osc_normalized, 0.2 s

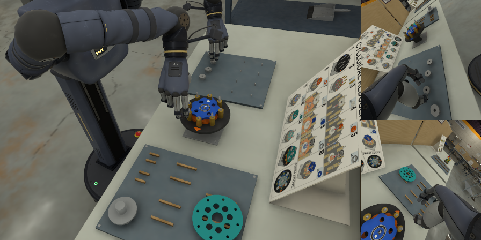R 511 -120 166, 0 0 -100, 42 -91 0, 33, tips 15 23 124, 23 71 125, 6 71 125, -10 40 66, -22 39 59. L 391 294 43, 0 0 -100, -58 82 0, 30, tips 15 -25 124, 24 -69 125, 6 -69 125, -10 -40 66, -21 -39 60. Base. Camera 830 -571 707, -41 55 -73, 85 51 -9

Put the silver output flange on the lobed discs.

[-0.018, -0.148, -0.027, -0.012, 0.002, 0.216, 0.29, 0.000, -0.009, 0.003, 0.000, 0.000, 0.000, 0.000, 0.000, 0.000, 0.000, 0.006, -0.001, 0.000, 0.000, 0.000, 0.000, 0.000, 0.000, 0.000, 0.000, 0.000, 0.38, 0.000, 0.000, 0.000, 0.000, 0.000, 0.000, 0.000, 0.000, 0.000, 0.000, 0.000, 0.000, 0.000, 0.000, 0.000, 0.000, 0.000, 0.000]
